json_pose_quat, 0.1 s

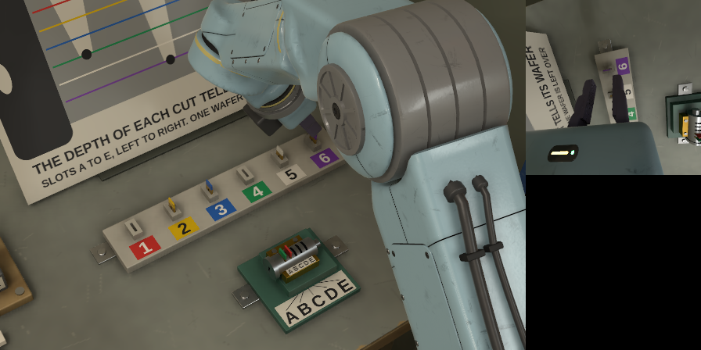R 633 -198 71, 0 -51 -86, -100 0 0, 26. Camera 118 228 770, 52 -37 -77, -55 -83 3
{"arm": {"position": [0.633, -0.198, 0.071], "rotation": [0.187, 0.680, -0.683, 0.189], "gripper": 0.026}}

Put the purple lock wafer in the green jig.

{"arm": {"position": [0.636, -0.202, 0.067], "rotation": [0.186, 0.680, -0.683, 0.191]}}
